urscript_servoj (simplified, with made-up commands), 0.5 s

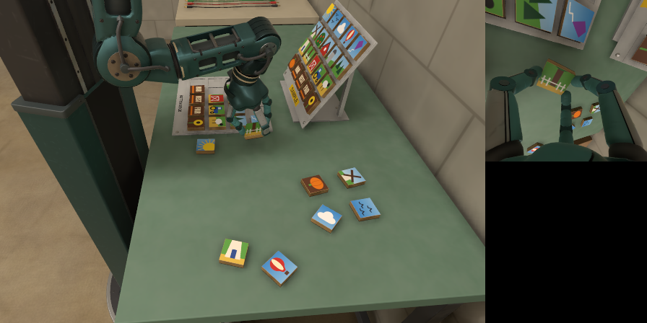R joints -33 -17 112 17 -110 31, 255 140 885, 32 15 -93, 94 4 33, 42, tips 0 -51 154, 15 9 152, -17 10 152. Torso joints 835. Base. Camera 338 -499 1378, -14 71 -69, 98 21 1
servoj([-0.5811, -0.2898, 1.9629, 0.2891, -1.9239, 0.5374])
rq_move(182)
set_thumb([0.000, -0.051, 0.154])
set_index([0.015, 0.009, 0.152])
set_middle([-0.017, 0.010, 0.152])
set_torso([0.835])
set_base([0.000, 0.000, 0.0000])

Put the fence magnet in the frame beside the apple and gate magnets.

servoj([-0.9527, -0.1621, 1.8011, 0.6583, -1.6750, 1.4249])
rq_move(207)
set_thumb([0.000, -0.045, 0.154])
set_index([0.014, 0.008, 0.152])
set_middle([-0.016, 0.010, 0.152])
